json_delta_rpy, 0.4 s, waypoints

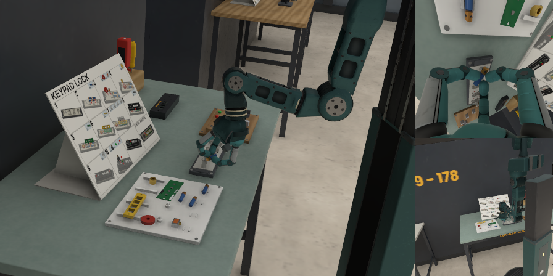R 410 -98 62, 36 -32 -87, 59 -65 48, 11, tips 0 -16 137, 11 6 135, -11 6 134. Base. Camera 741 1282 744, -21 -89 -40, -98 19 9

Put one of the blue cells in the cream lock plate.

{"arm": {"position": {"x": -15.5, "y": -35.2, "z": 5.5}, "rotation": {"roll": 6.0, "pitch": -0.3, "yaw": -35.9}, "grip": 0.00, "thumb": {"thumb_x": 0.0, "thumb_y": 6.4, "thumb_z": -4.2}, "index": {"index_x": -2.0, "index_y": -3.0, "index_z": -2.1}, "middle": {"middle_x": 2.1, "middle_y": -2.0, "middle_z": -2.1}}}
